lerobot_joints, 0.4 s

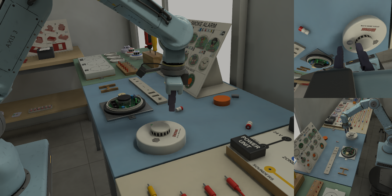R joints 9 33 11 96 -22 67 4, 567 -10 91, -10 5 -99, -35 -94 -1, 30. Torso joints 440. Base. Camera 301 -621 384, 28 88 -38, 94 -34 -9
{"j1.pos": 9.4, "j2.pos": 32.7, "j3.pos": 10.6, "j4.pos": 96.4, "j5.pos": -21.9, "j6.pos": 67.1, "j7.pos": 4.2, "grip.pos": 41, "t1.pos": 440.2, "forward.pos": 0.0, "left.pos": 0.0, "turn_left.pos": 0.0}

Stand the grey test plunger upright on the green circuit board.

{"j1.pos": 5.8, "j2.pos": 46.1, "j3.pos": 5.7, "j4.pos": 72.0, "j5.pos": -15.7, "j6.pos": 85.4, "j7.pos": 22.3, "grip.pos": 50, "t1.pos": 440.2, "forward.pos": 0.0, "left.pos": 0.0, "turn_left.pos": 0.0}
